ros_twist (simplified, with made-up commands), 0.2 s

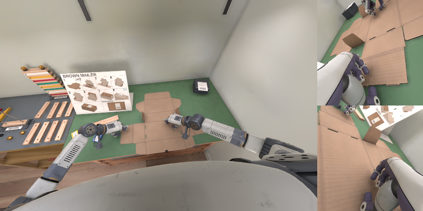R 433 -140 4, 13 16 -98, 61 76 21, 17, tips 17 24 106, 17 69 108, 6 43 74, -10 40 66, -21 39 60. L 428 196 3, 6 -13 -99, -41 90 -14, 18, tips 17 -24 107, 17 -70 107, 7 -44 74, -10 -40 66, -21 -39 59. Base. Head -9 54. Camera 122 -11 704, 58 -9 -81, -15 -99 0

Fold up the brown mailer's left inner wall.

right_twist: {linear: {x: 0.003, y: -0.002, z: -0.027}, angular: {x: 0.00, y: 0.00, z: 0.00}}
right_gripper: {position: 0.017}
right_thumb: {thumb_x: 0.000, thumb_y: 0.000, thumb_z: 0.000}
right_index: {index_x: 0.000, index_y: 0.000, index_z: 0.000}
right_middle: {middle_x: 0.000, middle_y: 0.000, middle_z: 0.000}
right_ring: {ring_x: 0.000, ring_y: 0.000, ring_z: 0.000}
right_little: {little_x: 0.000, little_y: 0.000, little_z: 0.000}
left_twist: {linear: {x: -0.002, y: -0.011, z: -0.024}, angular: {x: 0.00, y: 0.00, z: 0.00}}
left_gripper: {position: 0.018}
left_thumb: {thumb_x: 0.000, thumb_y: 0.000, thumb_z: 0.000}
left_index: {index_x: 0.000, index_y: 0.000, index_z: 0.000}
left_middle: {middle_x: 0.000, middle_y: 0.000, middle_z: 0.000}
left_ring: {ring_x: 0.000, ring_y: 0.000, ring_z: 0.000}
left_little: {little_x: 0.000, little_y: 0.000, little_z: 0.000}
cmd_vel: {linear: {x: 0.000, y: 0.000}, angular: {z: 0.00}}
head: {pan: 0.00, tilt: 0.00}
